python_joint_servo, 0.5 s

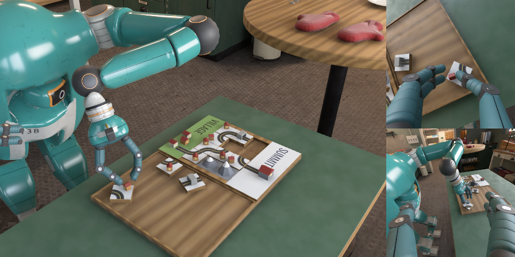R joints 55 56 18 120 128 -87 63, 384 -158 275, -10 94 -34, 99 9 -5, 126, tips 0 -75 146, 12 74 147, -12 74 147. L joints 118 51 -83 129 -115 89 -5, 461 57 66, 46 3 -89, -32 -93 -20, 19, tips 0 18 146, 12 -17 146, -12 -18 147. Torso joints 364. Base. Camera 1112 -282 679, -64 53 -55, 64 77 1
right.servo_j([0.958, 0.976, 0.310, 2.086, 2.228, -1.519, 1.099])
right.gripper.move(0.126)
right.move_thumb(0.000, -0.075, 0.146)
right.move_index(0.012, 0.074, 0.147)
right.move_middle(-0.012, 0.074, 0.147)
left.servo_j([2.060, 0.891, -1.454, 2.256, -2.003, 1.561, -0.091])
left.gripper.move(0.019)
left.move_thumb(0.000, 0.018, 0.146)
left.move_index(0.012, -0.017, 0.146)
left.move_middle(-0.012, -0.018, 0.147)
torso.move(0.364)
base.move(0.000, 0.000, 0.000)

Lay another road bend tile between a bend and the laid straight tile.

right.servo_j([0.957, 0.975, 0.311, 2.086, 2.228, -1.520, 1.098])
left.servo_j([2.048, 0.879, -1.486, 2.256, -2.035, 1.547, -0.066])
